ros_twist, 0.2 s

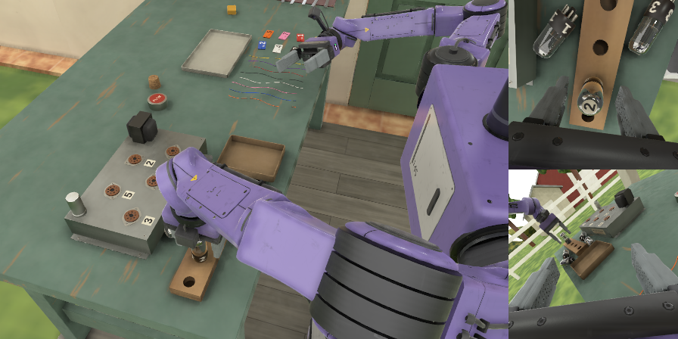R 376 -417 124, 60 79 -7, 71 -58 -41, 94. L 509 99 64, 6 -16 -98, -98 17 -9, 62. Camera 351 507 697, 10 -69 -72, -99 -14 0

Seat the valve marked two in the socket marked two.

right_twist: {linear: {x: 0.000, y: 0.000, z: 0.000}, angular: {x: 0.00, y: 0.00, z: 0.00}}
right_gripper: {position: 0.094}
left_twist: {linear: {x: -0.003, y: 0.000, z: 0.003}, angular: {x: -0.67, y: 0.12, z: 0.11}}
left_gripper: {position: 0.062}
